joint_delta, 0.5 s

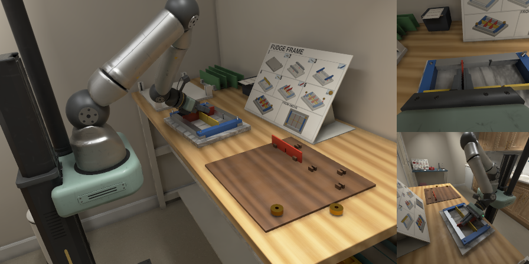R joints 4 52 50 135 42 -74 143, 490 242 51, 83 6 -55, 8 -100 0, 3. Torso joints 542. Camera 32 -884 513, 31 85 -42, 91 -39 -12

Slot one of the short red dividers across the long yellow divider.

R507481512504515511493517
